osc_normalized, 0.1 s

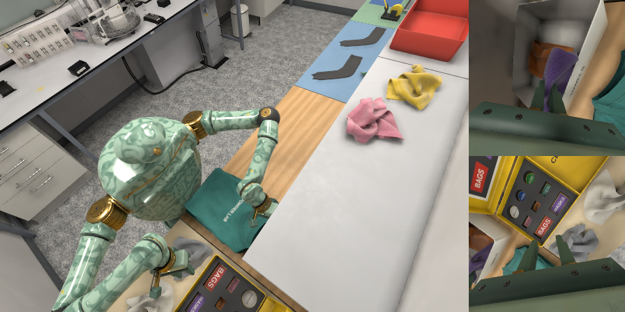R 417 -221 227, 24 0 -97, -68 -71 -17, 36. L 599 110 167, 67 0 -74, -74 1 -67, 10. Base. Camera 696 -149 1054, -41 39 -82, 80 59 -12

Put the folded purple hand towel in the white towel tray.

[0.000, 0.000, 0.000, 0.000, 0.000, 0.000, 0.35, 0.066, -0.001, -0.048, 0.000, 0.000, 0.000, 1.00, 0.000, 0.000, 0.000]
